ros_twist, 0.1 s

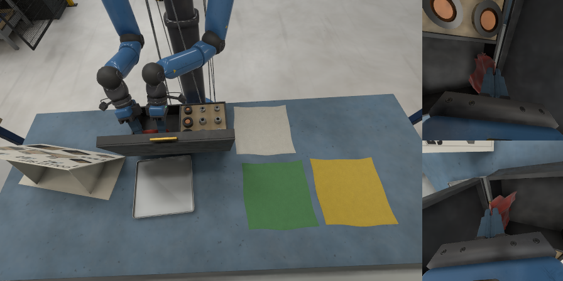R 490 -188 138, 47 16 -87, -88 2 -47, 4. L 492 -95 136, 46 -8 -88, 89 -3 46, 4. Base. Camera 889 91 788, -46 0 -89, 8 100 -4

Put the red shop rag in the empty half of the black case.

right_twist: {linear: {x: -0.057, y: -0.002, z: -0.068}, angular: {x: 0.00, y: 0.06, z: 0.01}}
right_gripper: {position: 0.000}
left_twist: {linear: {x: -0.058, y: 0.005, z: -0.064}, angular: {x: 0.01, y: 0.06, z: 0.01}}
left_gripper: {position: 0.002}
cmd_vel: {linear: {x: 0.000, y: 0.000}, angular: {z: 0.00}}
